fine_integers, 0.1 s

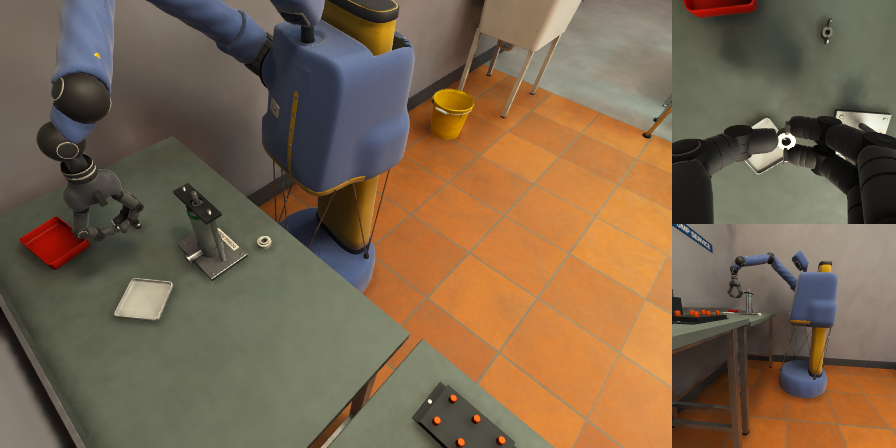R 731 157 958, -1 0 -100, -99 -16 1, 7, tips 0 -17 158, 15 13 160, -15 13 160. Base. Camera 705 942 1697, -42 -50 -76, -79 61 4
73097,15677,95793,23861,-20310,-89,712,0,-1685,15809,1517,1278,15998,-1517,1277,16008,0,0,0

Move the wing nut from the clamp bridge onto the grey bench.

76341,13546,91969,23840,-20409,-4,0,0,-1216,15557,1517,957,15862,-1517,791,15732,3,-2,0
